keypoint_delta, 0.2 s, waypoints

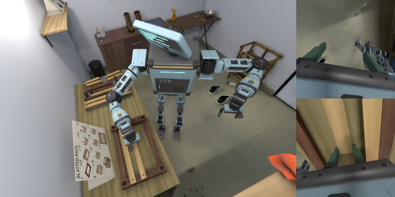R -200 1018 389, 0 100 0, -95 0 -33, 38. L 520 948 556, 0 100 0, -99 0 15, 110. Base. Camera 1084, -7 77 63, 100 9 0

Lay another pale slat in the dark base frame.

R500515500464499488536499512 L500500500
